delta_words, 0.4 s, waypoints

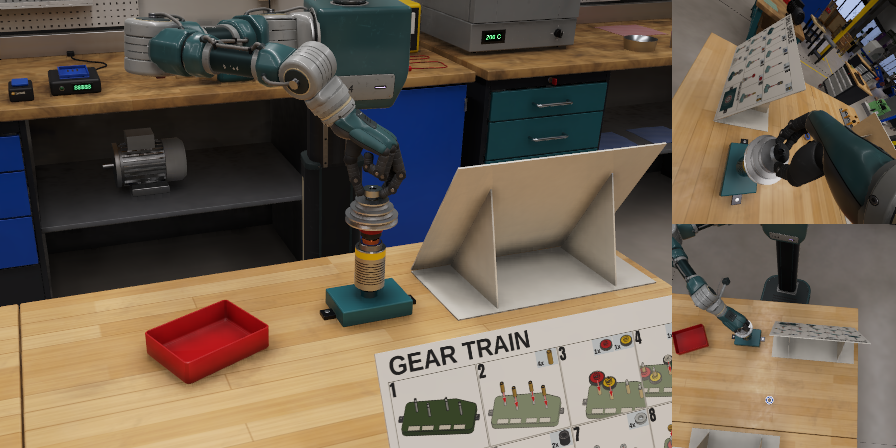R 66 493 1242, 0 100 -1, 100 0 -7, 24, tips 11 28 124, 25 67 126, 6 66 125, -10 42 57, -21 40 52. Base. Camera 1583, 1 41 91, 100 -1 0

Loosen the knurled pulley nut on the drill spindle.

R down 1 away 1 ccw 49 close 14t503516496i498490497m500492497r499501498l500501499 B500500500
